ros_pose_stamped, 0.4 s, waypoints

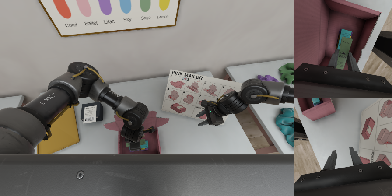R 374 -289 172, 0 35 -94, 100 0 0, 40. L 269 57 114, 0 1 -100, -99 -11 0, 27. Base. Head 0 59. Camera 118 -2 830, 52 0 -86, 0 -100 0
right_pose: {position: {x: 0.3744, y: -0.2889, z: 0.1716}, orientation: {x: -0.696, y: -0.696, z: -0.124, w: 0.124}}
right_gripper: {position: 0.0404}
left_pose: {position: {x: 0.2688, y: 0.0568, z: 0.1142}, orientation: {x: -0.745, y: 0.667, z: 0.003, w: 0.000}}
left_gripper: {position: 0.0268}
base: {forward: 0.0000, left: 0.0000, turn_left: 0.000}
head: {pan: -0.001, tilt: 1.029}

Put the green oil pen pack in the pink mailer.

right_pose: {position: {x: 0.3742, y: -0.2879, z: 0.1718}, orientation: {x: -0.696, y: -0.696, z: -0.124, w: 0.124}}
left_pose: {position: {x: 0.2708, y: 0.0469, z: 0.1135}, orientation: {x: -0.742, y: 0.671, z: 0.001, w: 0.000}}
left_gripper: {position: 0.0219}
base: {forward: 0.0003, left: 0.0000, turn_left: 0.000}
